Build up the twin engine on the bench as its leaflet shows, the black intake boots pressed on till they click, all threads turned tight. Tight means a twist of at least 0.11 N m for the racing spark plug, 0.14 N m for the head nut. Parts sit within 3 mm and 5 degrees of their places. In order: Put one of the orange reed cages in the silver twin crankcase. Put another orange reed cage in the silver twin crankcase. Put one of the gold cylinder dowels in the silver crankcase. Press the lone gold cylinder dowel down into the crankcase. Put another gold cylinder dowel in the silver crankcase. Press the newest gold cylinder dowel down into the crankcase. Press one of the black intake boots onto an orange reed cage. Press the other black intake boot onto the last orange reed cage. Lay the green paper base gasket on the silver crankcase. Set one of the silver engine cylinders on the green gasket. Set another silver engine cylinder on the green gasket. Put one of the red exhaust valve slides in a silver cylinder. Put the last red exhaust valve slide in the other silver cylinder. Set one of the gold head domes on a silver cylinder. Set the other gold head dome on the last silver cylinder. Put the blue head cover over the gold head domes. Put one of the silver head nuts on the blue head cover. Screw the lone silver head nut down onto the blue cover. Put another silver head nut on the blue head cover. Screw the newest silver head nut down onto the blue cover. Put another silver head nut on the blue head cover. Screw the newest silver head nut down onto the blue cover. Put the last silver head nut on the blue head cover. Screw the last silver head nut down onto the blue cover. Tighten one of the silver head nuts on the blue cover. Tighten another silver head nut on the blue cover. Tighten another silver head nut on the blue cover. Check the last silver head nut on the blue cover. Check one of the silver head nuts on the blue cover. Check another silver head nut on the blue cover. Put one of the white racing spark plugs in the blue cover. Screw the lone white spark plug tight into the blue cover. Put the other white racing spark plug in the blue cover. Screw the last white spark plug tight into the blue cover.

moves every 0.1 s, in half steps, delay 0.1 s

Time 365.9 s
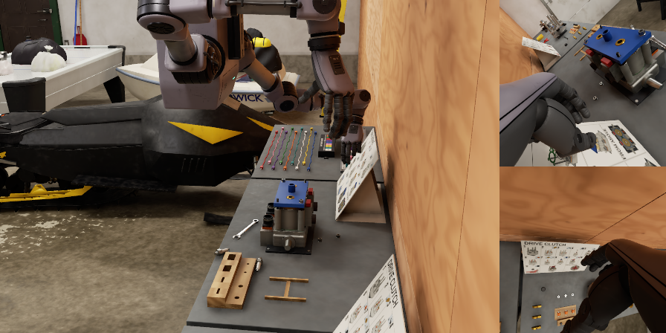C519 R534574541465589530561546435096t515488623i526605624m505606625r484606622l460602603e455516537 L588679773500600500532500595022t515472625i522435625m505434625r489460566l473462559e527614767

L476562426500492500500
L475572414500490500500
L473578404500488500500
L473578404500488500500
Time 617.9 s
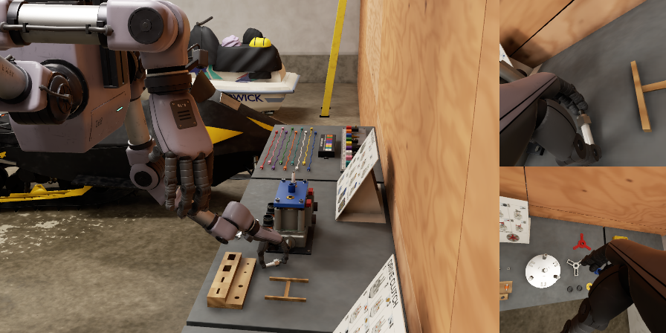C519 R469574449464589529561546436096t515488623i526605624m505606625r484606622l460602603e390516444 L512731669509600503405509471056t515489625i524419625m505417626r489460563l473462557e418641649

L502500502500542500500
L502500500500542502500r500500501
L502500498500548502500
L504500500500552502500
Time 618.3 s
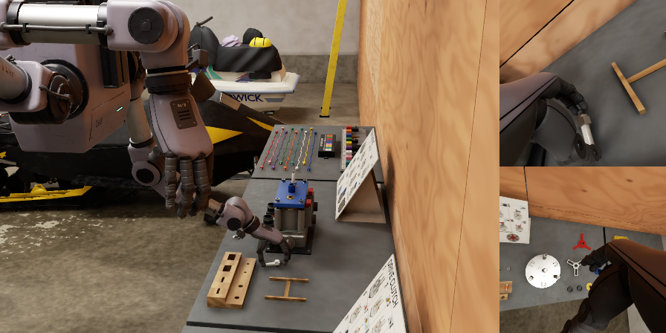C519 R469574449464589529561546436096t515488623i526605624m505606625r484606622l460602603e390516444 L512731669509600500401509505056t515489625i524419625m505417626r489460564l473462557e420639657

L504500500500556500500
L504500500500558500500l500501501
L504500500498554502500
L504500500498548502500
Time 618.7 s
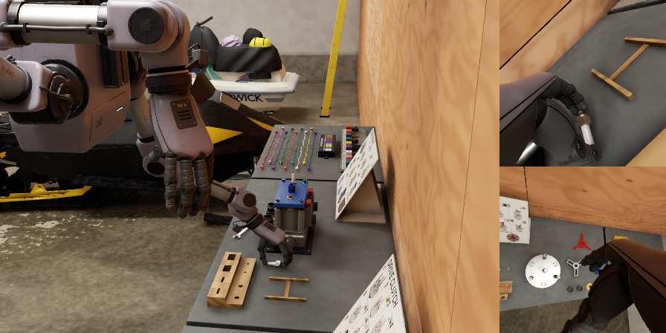C519 R469574449464589529561546436096t515488623i526605624m505606625r484606622l460602603e390516444 L513731669509600498409509540056t515489625i524419625m505417626r489459564l473462558e427635663

L504502500498536500500
L500506500498520500500
L498506500500510502500
hold
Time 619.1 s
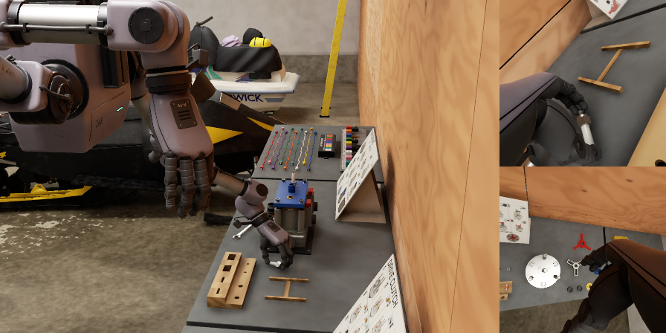C519 R469574449464589529561546436096t515488623i526605624m505606625r484606622l460602603e390516444 L514732668508600494422510562056t515489625i524419625m505417626r489459564l473463558e438631665

Lt499499500
hold
hold
hold
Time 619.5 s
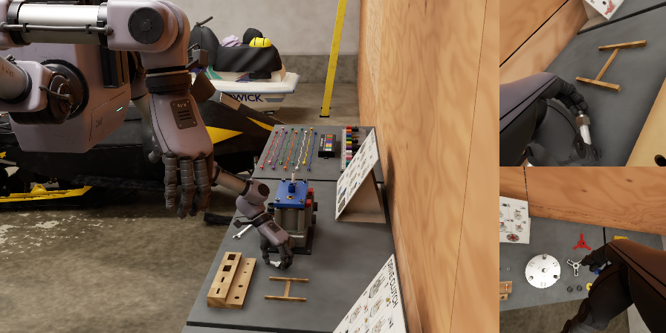C519 R469574449464589529561546436096t515488623i526605624m505606625r484606622l460602603e390516444 L514732668507600495423509563055t515488625i524419625m505417626r489459564l473463558e440631665

hold
Lt500502500i500498500m500498500r500500501
Lt500504500i500495500m500496500l500500501
Lt500505500i501494500m500495500r500500502
Lt500505500
Lt500504500
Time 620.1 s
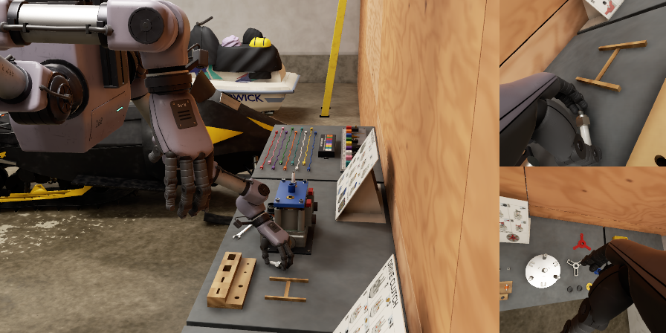C519 R469574449464589529561546436096t515488623i526605624m505606625r484606622l460602603e390516444 L514732668507600495423509563061t515491625i524415625m505414626r489460565l473463559e440631665

Lt500503500
Lt500503500
L500492502
L500472502
L498458502498494500500t500498500i500503500m500503500
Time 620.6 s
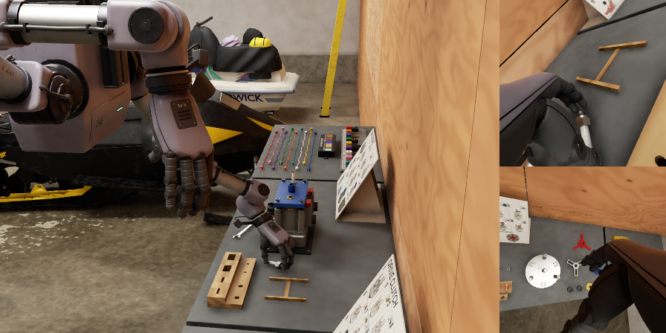C519 R469574449464589529561546436096t515488623i526605624m505606625r484606622l460602603e390516444 L514732668507600495423509563067t515495625i524413625m505412626r489459566l473463559e439631665

L498462500496480502500t500494500i499506500m500506500
L498474500496466502500t500490500i499509500m500509500
L500484502496460502500t500489500i499511500m500511500
L498492502496460502500t500490500i499511500m500511500
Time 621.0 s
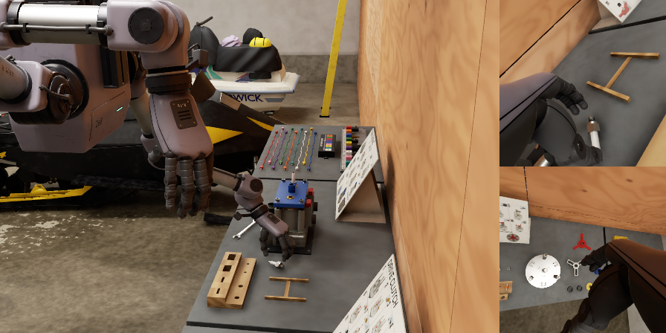C519 R469574449464589529561546436096t515488623i526605624m505606625r484606622l460602603e390516444 L514724669506600494415508552057t515490625i524419625m505418626r489459566l473463559e427633668

L502496502496466502500t500490500i499511500m500511500
L500498502496468504500t500490500i499511500m500511500
L498498504496464504500t500490500i500505500m500506500
L498500504496454504500t500500499i500501500m500502500
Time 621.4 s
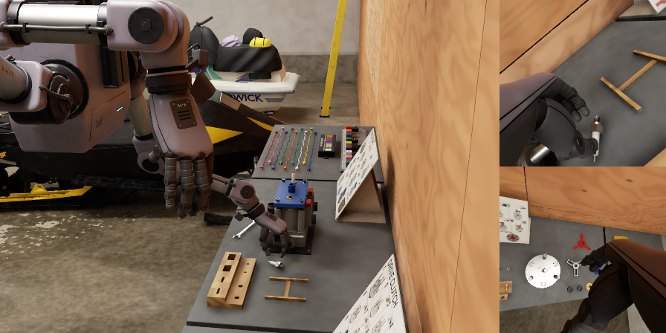C519 R469574449464589529561546436096t515488623i526605624m505606625r484606622l460602603e390516444 L513723670505600492403507525027t515476625i522434626m505433626r489459566l473463559e419635665

L498500504494442504500t501495499i500504499m500504499r500500499l500500499
L498498504492434503500t500498500i500502500m500502500l500500501
L498496506490430503500t500496500l500500501
L498498506490432501500t500499500m500501500
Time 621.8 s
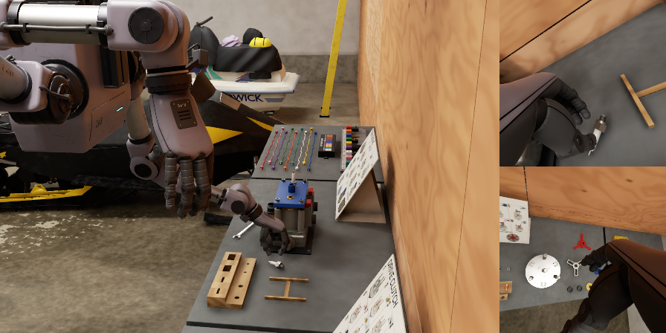C519 R468574449464589529561546436096t515488623i526605624m505606625r484606622l460602603e390516444 L513722671506599490402504482020t515472624i522437625m505437625r489459566l473463559e415638658

L498498506492440501500t500495499i500503499m500503499r500500499l500500499
L496500504494448500500t500499500i500500499m500500499r500500501l500500499
L500498504496458500500i500499500m500499500
L500500502496472500500i500498501
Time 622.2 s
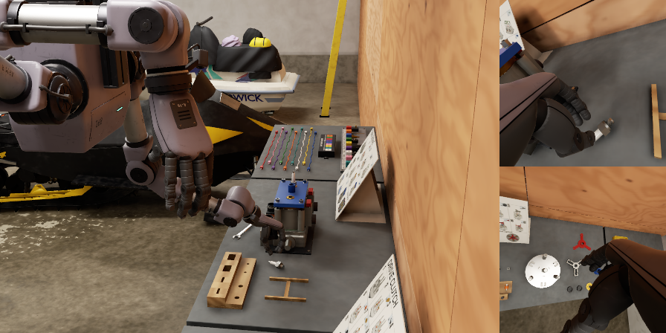C519 R468574449464589529561546436096t515488623i526605624m505606625r484606622l460602603e390516444 L513722672510599487415501447015t515469624i522438625m505438625r489459565l473463559e415640654

L500500502
L500500502500496500500
hold
hold
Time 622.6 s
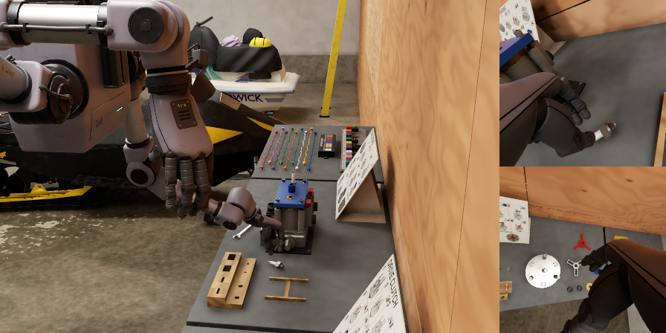C519 R469574449464589529561546436096t515488623i526605624m505606625r484606622l460602603e390516444 L513722672511598487423500436018t515470624i522436626m505437625r489459566l473463559e415640652

hold
L500516500
L500532498500498500500
L498536498
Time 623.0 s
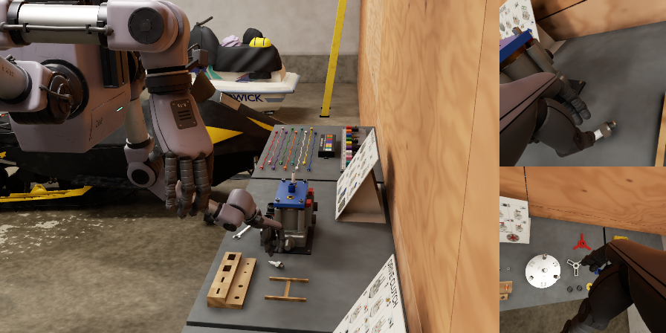C519 R469574449464589529561546436096t515488623i526605624m505606625r484606622l460602603e390516444 L513725672511599487424500436018t515470624i522436626m505437625r489459566l473463559e417640651

L498534500t500499500i500503500m500502500
L500534502t500495500i499506500m500505500
L500530500
L500518498t500496500i499506500m500505500
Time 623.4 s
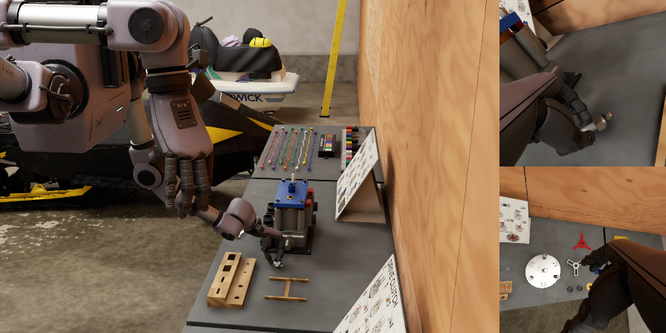C519 R469574449464589529561546436096t515488623i526605624m505606625r484606622l460602603e390516444 L513731672511599487424500435012t515467624i522440626m505440625r489459566l473463559e421640649

Lt500496500i499506500m500505500
Lt500497499i500503499m500501499r500500499
Lt501491497i500505497m500502498r500500498l500500499
Lt502486495i500507497m500505497r500500497l500500497
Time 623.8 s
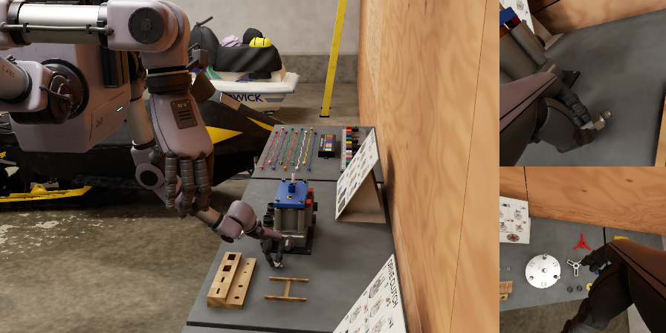C519 R469574449464589529561546436096t515488623i526605624m505606625r484606622l460602603e390516444 L513732672511598487424500435009t515466625i521443626m505442625r489459566l473463559e422640649

Li499508497r500500497
L500502500t501487496m500506498r500500497
Li499509497r500500497l500500498
Lr500500497l500500498
L498498500r500500497l500500498
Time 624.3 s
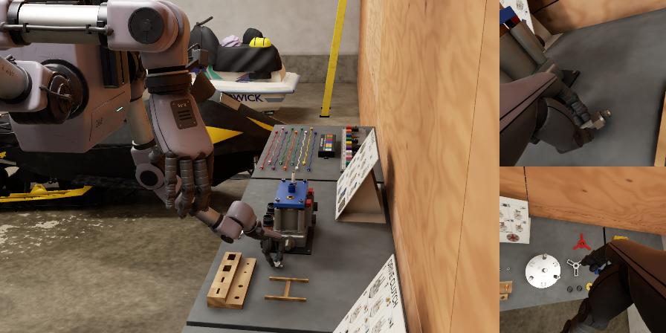C519 R469574449464589529561546436096t515488623i526605624m505606625r484606622l460602603e390516444 L513733672511599487424500435007t515465624i521442626m505443625r489459562l473463556e422640649

L500476500r500499497l500499498
L500450500502502502500
L502428500508508505500m500506497r500499498l500499498
L502414498517516511500
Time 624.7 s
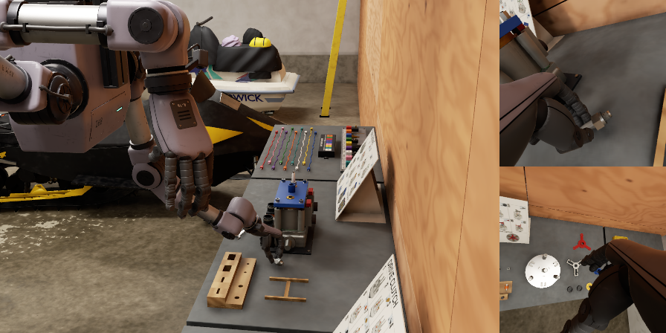C519 R469574449464589529561546436096t515488623i526605624m505606625r484606622l460602603e390516444 L513728672511599488424500436007t515465624i521443626m505443625r488459558l473462553e419640650

L504398496527524516500r500499498l500499498
L504384494538532519500
L504378494542536523500
L504384494540536523500
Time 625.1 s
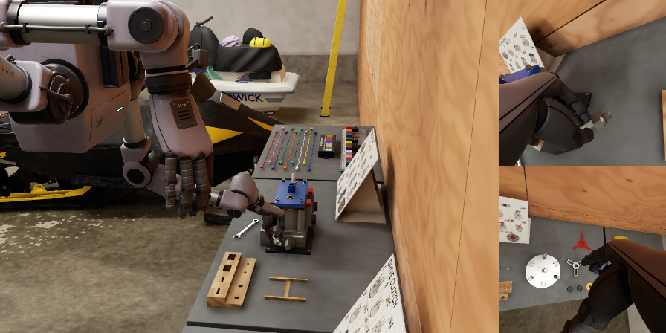C519 R469574449464589529561546436096t515488623i526605624m505606625r484606622l460602603e390516444 L513706672500600506414503450007t514465624i521443626m505443625r488458556l472461551e412640653

L504404496532530520500
L502430496523520514500
L502462498515510507500
hold
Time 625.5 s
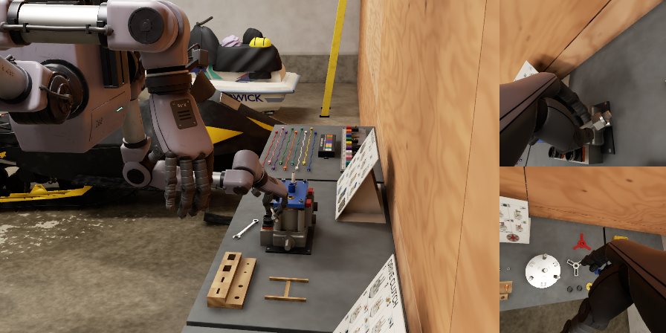C519 R469574449464589529561546436096t515488623i526605624m505606625r484606622l460602603e390516444 L512686672490595530405500470007t514465624i521443626m505443625r488457556l472461551e413640653

hold
hold
B501502500
Lt503486496m500505498l500499500 B504509500
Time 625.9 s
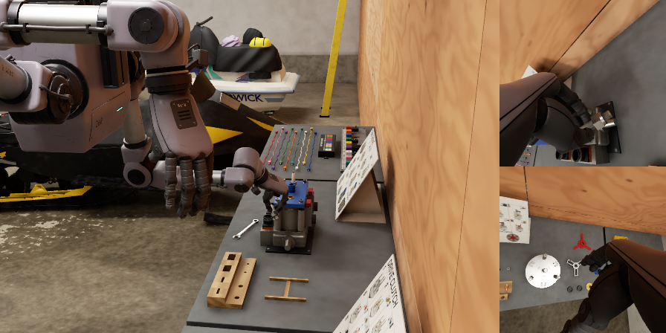C519 R469574449464589529561546436096t515488623i526605624m505606625r484606622l460602603e390516444 L513684672490594533404500471007t514465624i521443626m505443625r488457556l472461551e413640652

B509522500
B516537500
B520545500
B520547500
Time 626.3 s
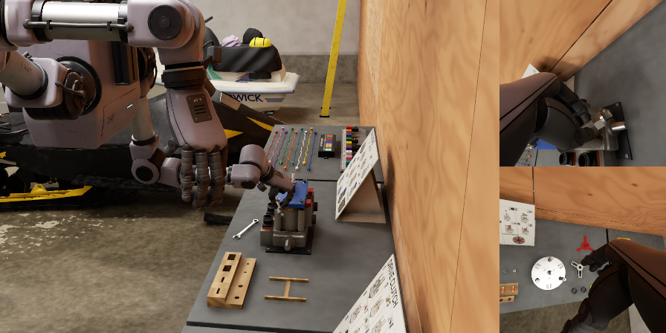C519 R475574459464589529561546436096t515488623i526605624m505606625r484606622l460602603e394516452 L519684681490594533404500471007t515465624i521443626m505443625r488457556l472460551e418640660

B518542500
B512529500
B506513500
hold
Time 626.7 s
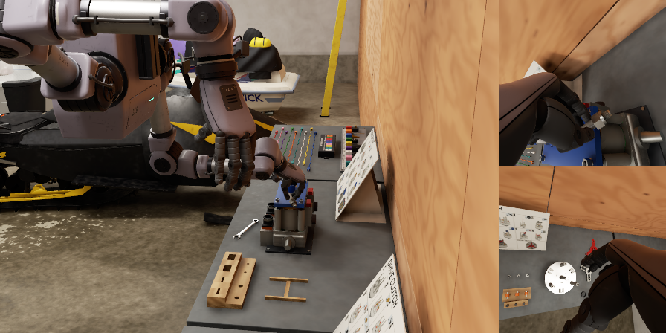C519 R484574474464589529561546436096t515488623i526605624m505606625r484606622l460602603e405516468 L529684697490594533404500471007t515465624i521443626m505443625r488457556l472460551e428640676

hold
hold
hold
hold
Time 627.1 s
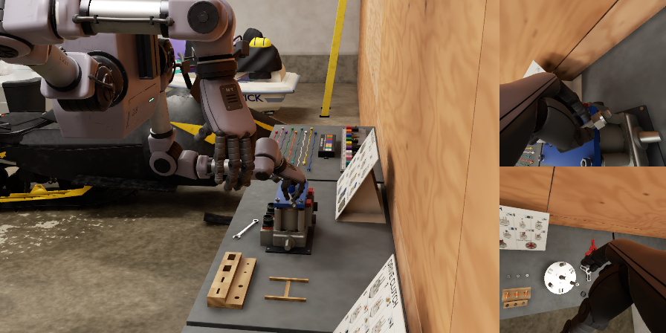C519 R484574473464589529561546436096t515488623i526605624m505606625r484606622l460602603e405516468 L528684696490594533404500471007t515465624i521443626m505443625r488457556l472460551e428640676

L500494506500504500500
L501486514502508500500
L500476522508514501500
L500470526518518505500t501487495
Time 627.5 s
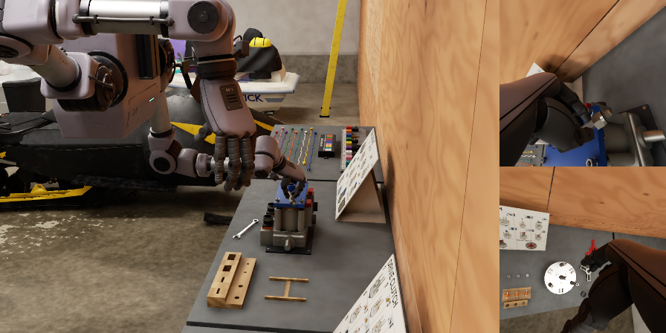C519 R484574473464589529561546436096t515488623i526605624m505606625r484606622l460602603e405516468 L528682698491593534403500475007t515465624i521443626m505443625r488457556l472460551e428640678

L500470530535522507500
L500474532547524506500
L500482526553522506500
L500490522552520504500
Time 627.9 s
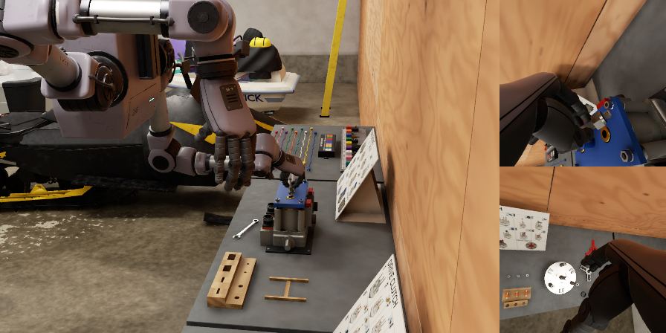C519 R484574473464589529561546436096t515488623i526605624m505606625r484606622l460602603e405516468 L528676705495580559400500491007t515465624i521443626m505443625r488457556l472460551e427639680

L499498514542514503500
L499502512536510501500
L499506512540512499500
L497510512548514498500
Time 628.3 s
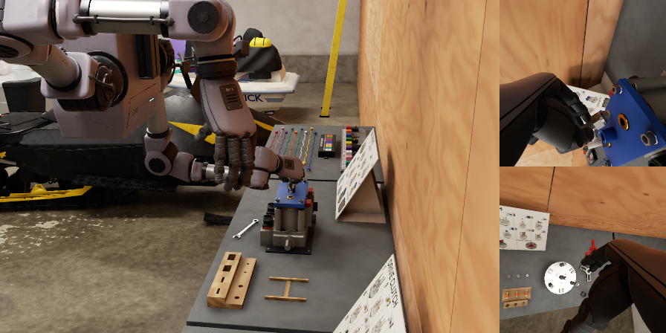C519 R484574473464589529561546436096t515488623i526605624m505606625r484606622l460602603e405516468 L529674709501558582400500501007t515465624i521443626m505443625r488457556l472460551e425640676

L497518512560516495500
L499526512568516495500
L498532506560516493500
L500528502544512495500
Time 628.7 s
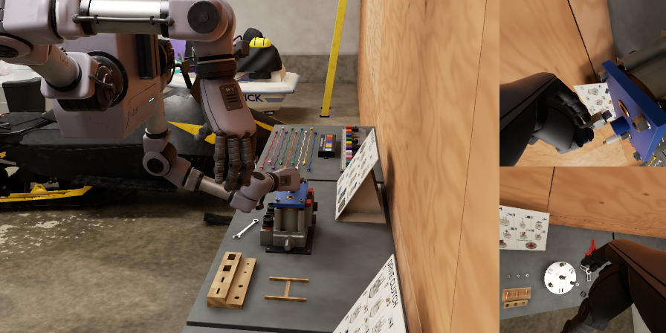C519 R484574473464589529561546436096t515488623i526605624m505606625r484606622l460602603e405516468 L528677712512517598401499512007t515465624i521443626m505443625r488457556l472460551e423640676

L500518502526506496500
hold
L500498500
hold
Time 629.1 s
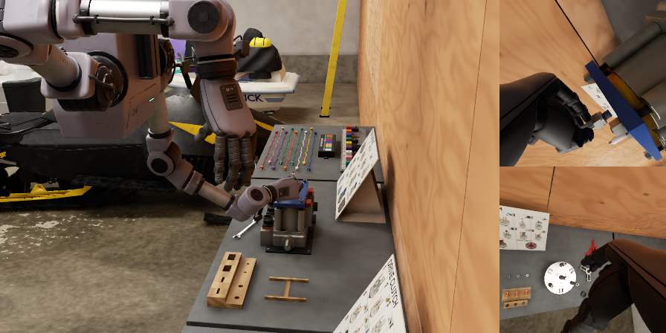C519 R484574473464589529561546436096t515488623i526605624m505606625r484606622l460602603e405516468 L529680713516501599401500516007t515465624i521443626m505443625r488457556l472460551e426640676

hold
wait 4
L500500498
hold
hold
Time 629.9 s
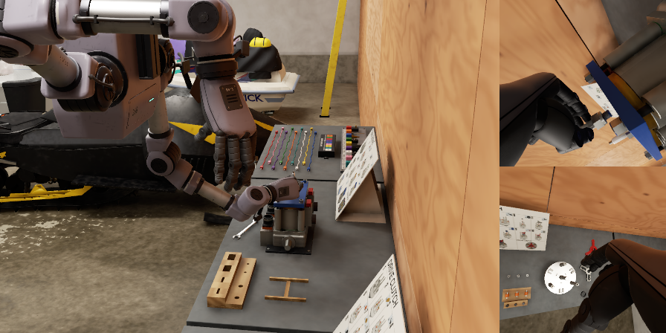C519 R484574473464589529561546436096t515488623i526605624m505606625r484606622l460602603e405516468 L528680712516502599401500516007t515465624i521443626m505443625r488457556l472460551e426640676

hold
L500500502494502504500
L502502504489502509500
L502502506485502511500
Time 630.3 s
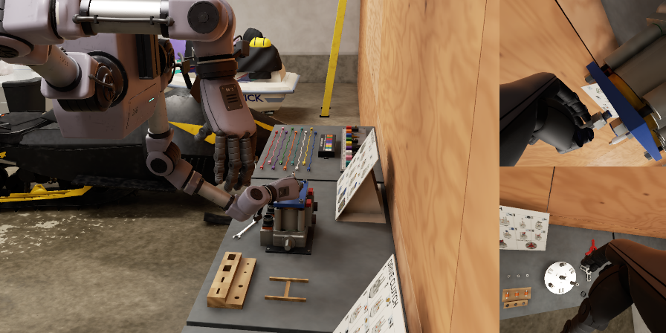C519 R484574473464589529561546436096t515488623i526605624m505606625r484606622l460602603e405516468 L529680712516503599401499516007t515465624i521443626m505443625r488457556l472460551e426640676

L504502504483502513500
L504502504485502513500
L504504502489502511500
L502506502492500505500
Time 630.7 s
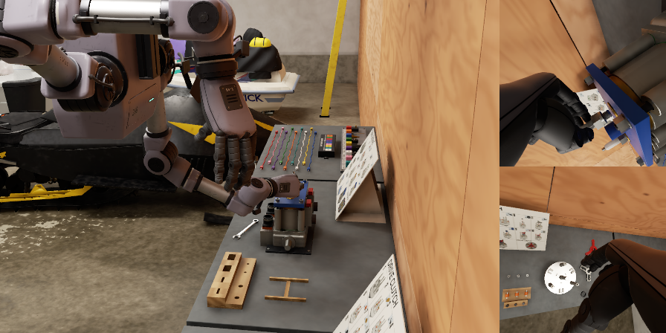C519 R484574473464589529561546436096t515488623i526605624m505606625r484606622l460602603e405516468 L529681713517516597402492518007t515465624i521443626m505443625r488457556l472460551e424640677

L500506500
L502504502500500500500
L502502504502500500500
L500504500508500493500
